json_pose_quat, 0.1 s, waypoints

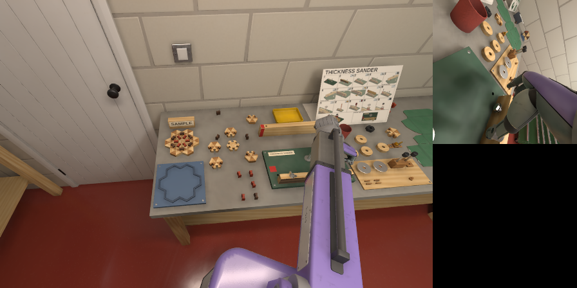R 648 -163 70, -35 -16 -92, 37 -93 2, 61, tips 15 -7 123, 16 102 119, 7 36 87, -9 31 78, -18 32 70. Base. Camera 27 196 831, 57 20 -80, 33 -94 0
{"arm": {"position": [0.648, -0.163, 0.070], "rotation": [0.048, 0.963, 0.182, -0.193], "gripper": 0.061, "thumb": [0.015, -0.007, 0.123], "index": [0.016, 0.102, 0.119], "middle": [0.007, 0.036, 0.087], "ring": [-0.009, 0.031, 0.078], "little": [-0.018, 0.032, 0.070]}, "base": [0.000, 0.000, 0.000]}

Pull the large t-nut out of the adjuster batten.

{"arm": {"rotation": [0.049, 0.963, 0.179, -0.193], "gripper": 0.064, "thumb": [0.015, -0.010, 0.123], "index": [0.016, 0.104, 0.119], "ring": [-0.009, 0.031, 0.077], "little": [-0.018, 0.032, 0.071]}, "base": [0.000, 0.001, 0.000]}
